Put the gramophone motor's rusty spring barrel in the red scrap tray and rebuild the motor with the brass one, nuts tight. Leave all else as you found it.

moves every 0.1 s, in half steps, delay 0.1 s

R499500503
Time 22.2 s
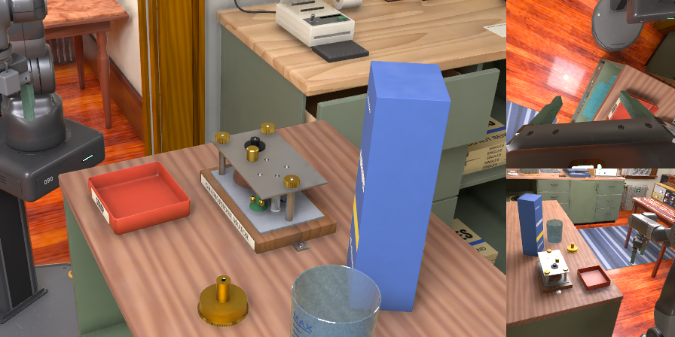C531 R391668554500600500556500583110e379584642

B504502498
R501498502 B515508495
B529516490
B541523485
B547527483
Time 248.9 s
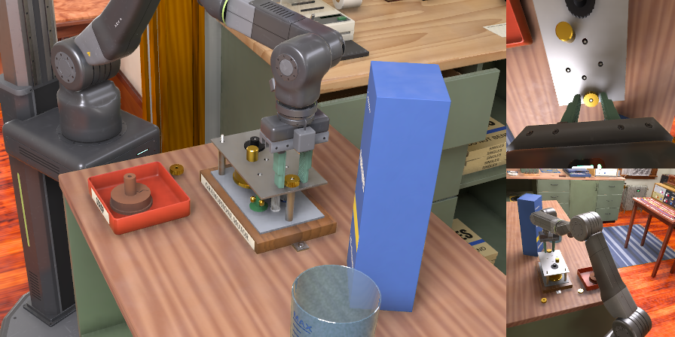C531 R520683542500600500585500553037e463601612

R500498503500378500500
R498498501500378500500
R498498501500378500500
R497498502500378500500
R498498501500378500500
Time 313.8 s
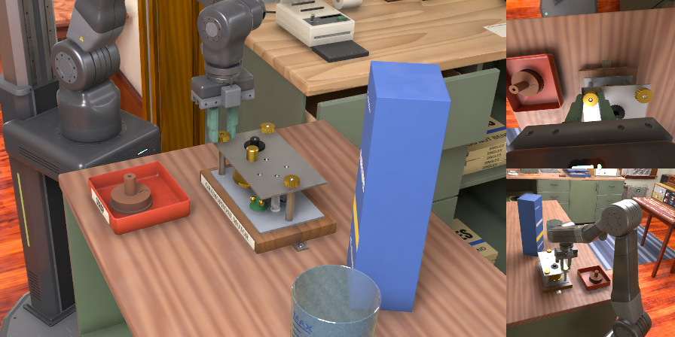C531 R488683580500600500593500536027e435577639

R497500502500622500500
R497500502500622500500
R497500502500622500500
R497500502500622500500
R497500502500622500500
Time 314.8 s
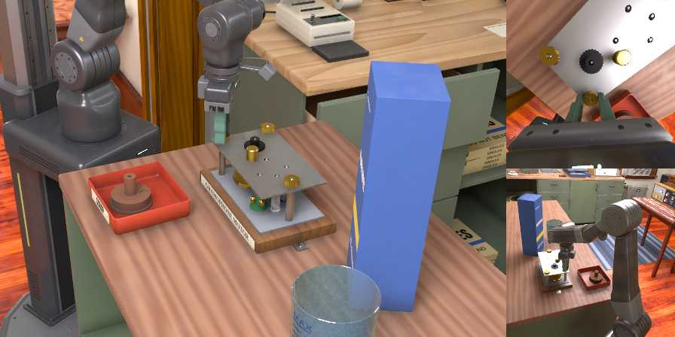C531 R488683580500600500477500403031e435577639

R498498501500462500500
R498498501500418500500
R498498501500390500500
R500498503500380500500
R500500503500378500500
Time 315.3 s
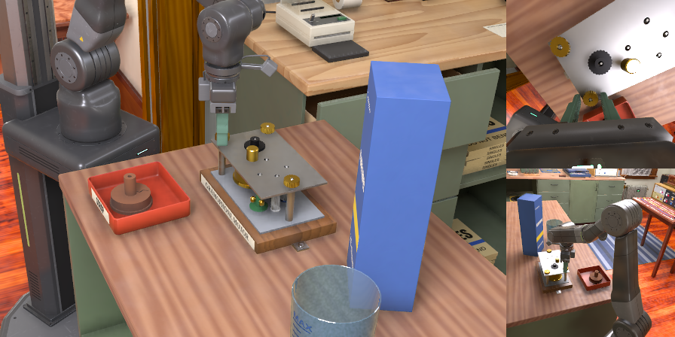C531 R488683580500600500517500401037e435577639

R498500501500378500500
R498498501502378499500
R498498501502378499500
R498498501499378498500
R498500501499378498500
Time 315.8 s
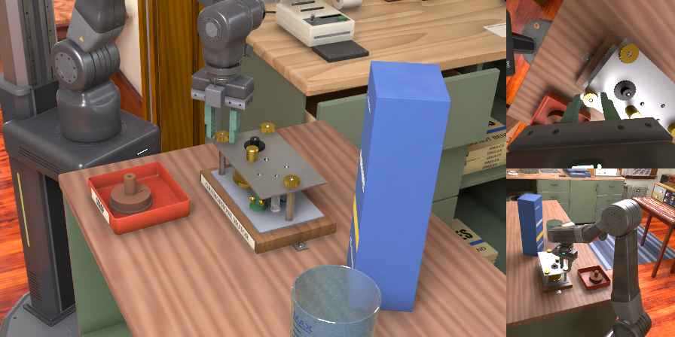C531 R488683580500600500596500473037e435577639

R498500501500376500500
R498500501500376500500
R498498501500378500500
R498498501500378500500
R498498501498378501500
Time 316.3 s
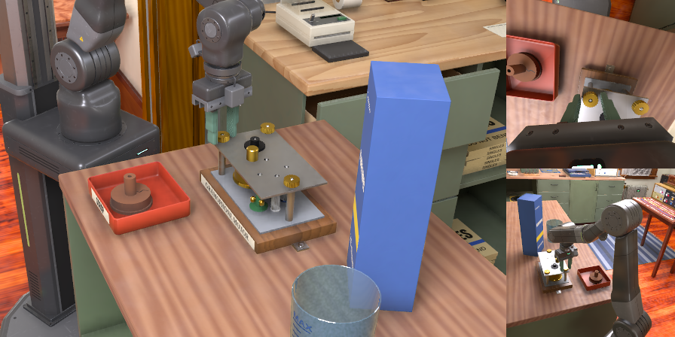C531 R488683580500600500566499575037e435577639

R498500501500378500500
R498498501500378500500
R498498501499378498500
R498498501499378498500
R498500501500378500500
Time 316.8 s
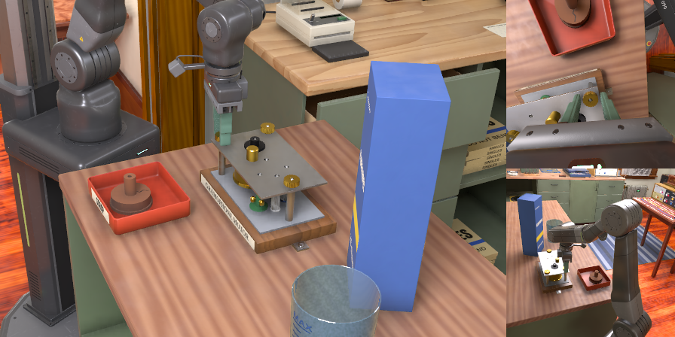C531 R488683580500600500461500592037e435577639

R498500501500378500500
R498500501500378500500
R498498501500382500463
R498498501500402500500
R498498501499428498500
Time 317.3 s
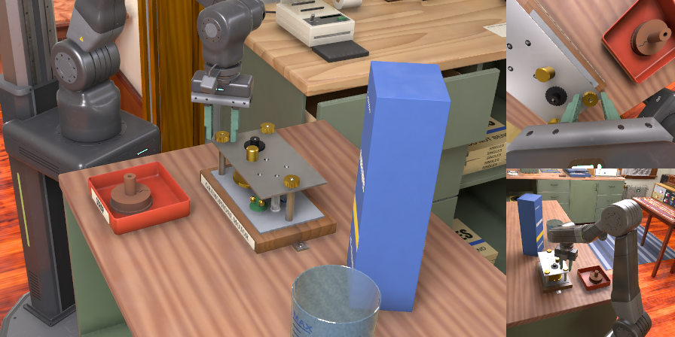C531 R488683580500600500400500506037e435577639

R498500501499462498500
hold
R498498501500498500500
hold
hold
